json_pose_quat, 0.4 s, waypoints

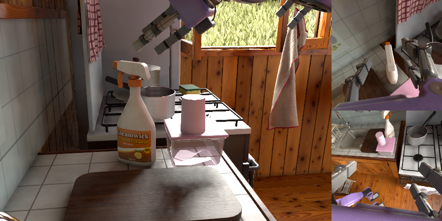R 447 -133 357, 30 70 -64, 69 -63 -36, 128. L 654 309 290, 79 19 -59, 29 -96 7, 79. Camera 167 878 341, 58 -76 -28, -79 -61 0
{"right": {"position": [0.447, -0.133, 0.357], "rotation": [0.311, -0.855, -0.301, -0.285], "gripper": 0.128}, "left": {"position": [0.654, 0.309, 0.290], "rotation": [0.036, -0.879, -0.144, -0.453], "gripper": 0.079}}

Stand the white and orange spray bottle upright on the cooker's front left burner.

{"left": {"position": [0.660, 0.311, 0.277], "rotation": [0.037, -0.879, -0.144, -0.453], "gripper": 0.072}}
